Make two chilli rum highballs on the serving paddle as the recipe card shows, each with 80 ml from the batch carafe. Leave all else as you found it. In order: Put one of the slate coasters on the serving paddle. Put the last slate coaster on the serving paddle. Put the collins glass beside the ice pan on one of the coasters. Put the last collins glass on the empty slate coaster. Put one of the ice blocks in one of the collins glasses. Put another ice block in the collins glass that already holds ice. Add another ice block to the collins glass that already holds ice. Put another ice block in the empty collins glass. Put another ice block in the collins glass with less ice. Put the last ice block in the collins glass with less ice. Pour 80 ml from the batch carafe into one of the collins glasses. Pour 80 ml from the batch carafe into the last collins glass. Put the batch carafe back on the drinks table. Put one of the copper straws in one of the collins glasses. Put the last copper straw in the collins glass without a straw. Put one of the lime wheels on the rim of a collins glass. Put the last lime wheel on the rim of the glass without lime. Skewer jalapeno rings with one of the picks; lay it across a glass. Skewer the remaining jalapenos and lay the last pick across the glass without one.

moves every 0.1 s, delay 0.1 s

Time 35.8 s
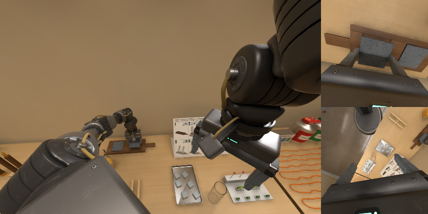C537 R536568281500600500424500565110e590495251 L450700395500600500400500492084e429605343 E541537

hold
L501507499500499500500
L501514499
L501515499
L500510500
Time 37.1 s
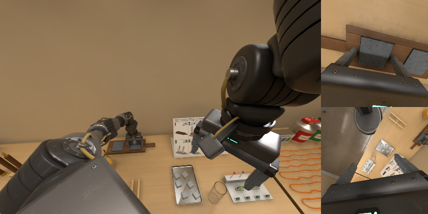C537 R536568281500600500424500565110e590496251 L450707394500600500400500491097e434608343 E541537

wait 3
R510506491500508500500e510497491 L501488500
R519512482500517500500e520493482 L503477498500501500493
R526514477500523500500e525491476 L512475491500507500500
R528514476500527500500e524491474 L524482483500513500500
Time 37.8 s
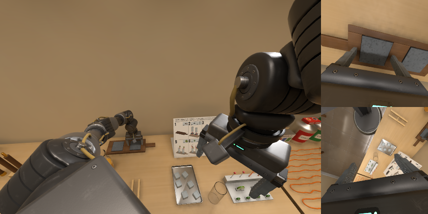C537 R540570278500600500432500573110e594494247 L451703394500600500400500491097e431606343 E541537

R528513480500528500500e522494476 L534487476500519500500
R526512484500528500500e523501482 L540488473500523500500
R525512487500529500500e524506486 L544487471500526500500
R525512489500529500500 L545486472499526500500e510495507
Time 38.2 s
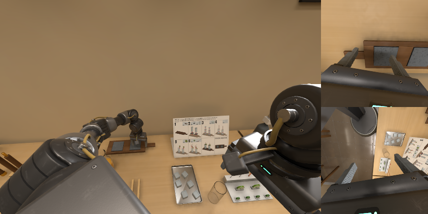C537 R551576270500600500465500594110e604492239 L463696386500600501401500516090e427607342 E541537

R527511489500529500500 L546484472499526500500e514488513
R527510488500528500500 L544484472499525500500e517485515
R528511489500529500500 L545483471499525500500e521484516
R527511490500529500500 L544483472500525500500e526483517
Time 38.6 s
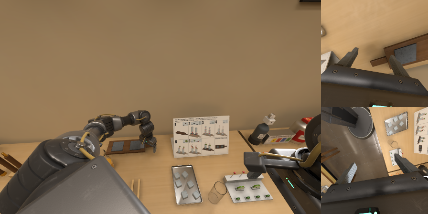C537 R562581265500600500506500600110e613496233 L482690374500600501414500551090e432604345 E541537

R527511491500528500500 L544482473500526500500e530483516
R527510491500528500500 L545482473499526500500e535481516
R528511491500528500500e515502479 L545482472499525500500e539480515
R528511491500529500500e512499478 L544482472499525500500e542478513
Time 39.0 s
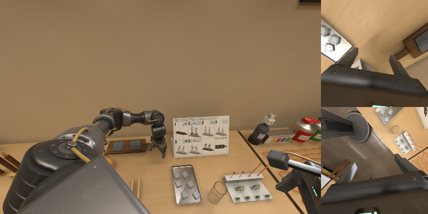C537 R573586262500600500546500589110e623501226 L501683363500600501438500579090e444597352 E541537

R528510491500529500500 L544482472499525500500e546476511
R527510492500529500500 L544482472500526500500e549473509
R528510493500528499500 L544483472500525500500e552471506
R528511493500528499500 L544483472500525500500e554469502
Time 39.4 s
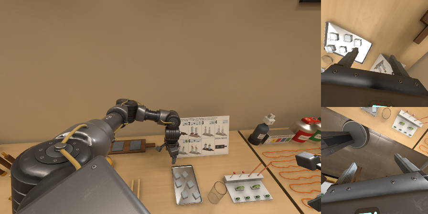C537 R585590259499600500578500562110e629503218 L519676352500600500471500596090e463587358 E541537

R528511493500528500500 L544483472499525500500e556469497
R528510493500528500500e511506481 L543484472499525500500e552477491
R528510493500529500500e507501481 L544485471500523500500e550486486
R527510493500528499500e508504482 L544486470500521500500e548491482
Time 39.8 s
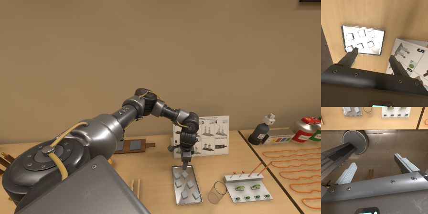C537 R596595256500600500597501526110e634507210 L537669341500600500507500600090e485575357 E541537

R528510494500528499500e510510483 L544487469500518500500e549487479
R528511494500529500500e510512484 L544489468500515500500e549484476
R529511494500529500500 L544491467500510500500e546488473
R528511493500528499500 L542494467500505500500e541496471
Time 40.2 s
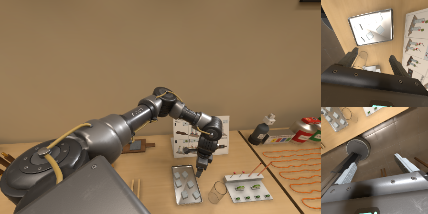C537 R608599253500600500599500484110e638510203 L556664328500600500533500594090e506570349 E541537

R527511494500528499500 L538499468500502500500e536501470
R527511494500528500500 L532503471
R527511495500528500500 L525505475
R527512495500528499500 L519506480
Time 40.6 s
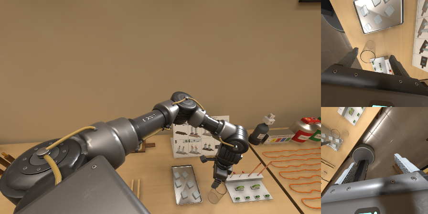C537 R618603252500600500587500450110e642515198 L571663317500600500538500593090e522569337 E541537

R527512495500529499500 L513505485
R527512494500528499500 L508504491
R527512494500528500500 L504502496
R526512495500528500500
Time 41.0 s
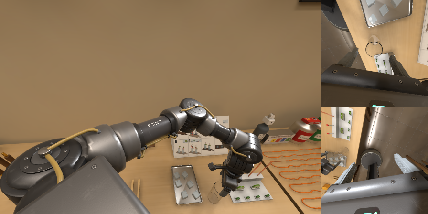C537 R631609249500600500555500417110e645521193 L579665309499600500537500593090e528572330 E541537

R526512495500529499500e503508493
R526513494500528499500
R526513494500528499500
R525512494500527500500
